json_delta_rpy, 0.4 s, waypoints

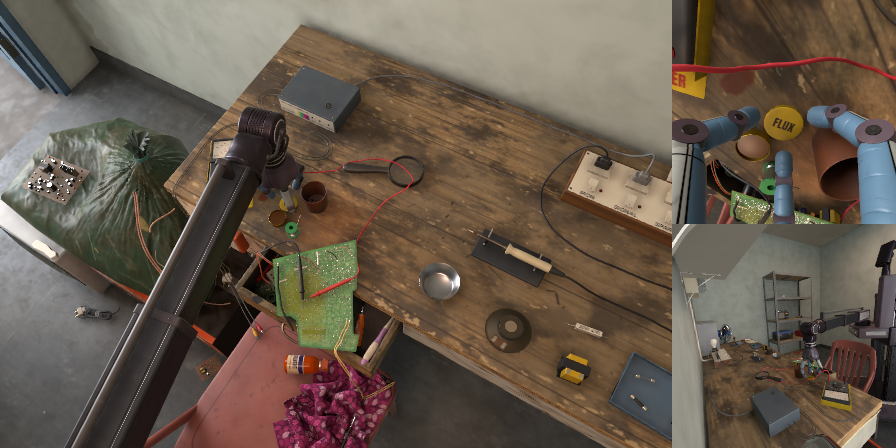R 560 815 34, 0 0 -100, 93 -38 0, 49, tips 0 -32 146, 28 16 147, -28 16 147. Camera 631 169 1059, 2 47 -88, 97 -22 -10

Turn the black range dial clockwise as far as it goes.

{"arm": {"position": {"x": -0.9, "y": -3.9, "z": 0.0}, "rotation": {"roll": 0.0, "pitch": 0.0, "yaw": 15.2}, "grip": 0.36, "thumb": {"thumb_x": 0.0, "thumb_y": -0.2, "thumb_z": 0.0}, "index": {"index_x": 0.2, "index_y": 0.2, "index_z": 0.0}, "middle": {"middle_x": -0.3, "middle_y": 0.2, "middle_z": 0.0}}}
